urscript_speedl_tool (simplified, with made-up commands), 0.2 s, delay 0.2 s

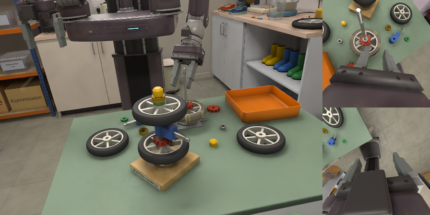R -367 133 764, 0 100 0, -99 0 13, 94. L 37 286 730, -33 76 -56, -86 1 52, 40. Camera 394, -4 45 89, 100 9 0

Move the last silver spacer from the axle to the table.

right: speedl(in_tool([0.002, -0.001, 0.001, 0.00, 0.00, 0.00]), a=5)
right: rq_move(0)
left: speedl(in_tool([0.085, -0.035, 0.114, 0.21, -0.02, -0.23]), a=5)
left: rq_move(146)
